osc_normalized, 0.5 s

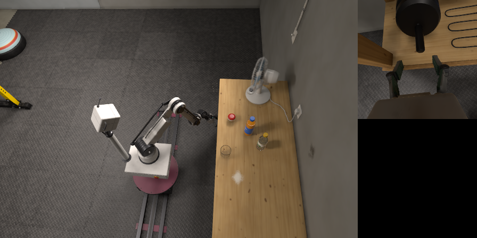R 483 -611 144, 5 -66 -75, -100 -6 -1, 80. Base. Camera -775 -568 2349, 50 14 -86, 13 -99 -9

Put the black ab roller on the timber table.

[-0.034, -0.093, 0.008, -0.024, 0.007, -0.048, -0.27, 0.000, 0.000, 0.000]
